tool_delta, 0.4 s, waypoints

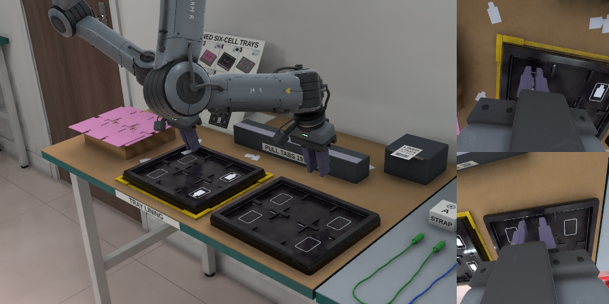R 168 632 1230, 15 98 14, 71 0 -71, 24. L -146 685 1519, 19 96 20, 71 0 -71, 8. Base. Camera 732, -3 42 90, 100 7 0

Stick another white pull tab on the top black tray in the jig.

R500500500 L496501511500500500499
